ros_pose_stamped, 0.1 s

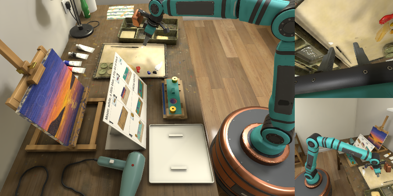R 642 -578 103, 29 -17 -94, 52 85 0, 46. Base. Camera 811 361 763, -10 -62 -78, -98 21 -4
pose: {position: {x: 0.6422, y: -0.5783, z: 0.1028}, orientation: {x: 0.268, y: 0.948, z: -0.045, w: 0.165}}
gripper: {position: 0.0455}
base: {forward: 0.0000, left: 0.0000, turn_left: 0.000}

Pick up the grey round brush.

pose: {position: {x: 0.6554, y: -0.5919, z: 0.0947}, orientation: {x: 0.252, y: 0.960, z: -0.034, w: 0.117}}
base: {forward: 0.0001, left: -0.0001, turn_left: 0.000}
